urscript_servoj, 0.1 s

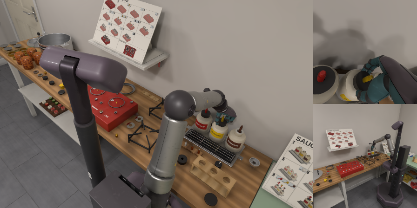R joints -15 26 -14 91 -20 33 44, 630 -1 135, 0 2 -100, 89 -45 -1, 46, tips 15 17 124, 24 77 126, 6 78 125, -10 43 56, -22 42 51. Torso joints 616. Base. Camera -252 -216 942, 61 46 -65, 64 -77 5
servoj([-0.2545, 0.4470, -0.2458, 1.5919, -0.3481, 0.5766, 0.7753])
rq_move(134)
set_thumb([0.015, 0.017, 0.124])
set_index([0.024, 0.077, 0.126])
set_middle([0.006, 0.078, 0.125])
set_ring([-0.010, 0.043, 0.056])
set_little([-0.022, 0.042, 0.051])
set_torso([0.616])
set_base([0.000, 0.000, 0.0000])

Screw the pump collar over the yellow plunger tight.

servoj([-0.4950, 0.5931, -0.4794, 1.4190, -0.4017, 0.9398, 1.3597])
rq_move(172)
set_thumb([0.017, 0.028, 0.123])
set_index([0.023, 0.072, 0.125])
set_middle([0.006, 0.072, 0.124])
set_ring([-0.011, 0.043, 0.056])
set_little([-0.021, 0.041, 0.052])
set_base([0.000, 0.000, 0.0001])
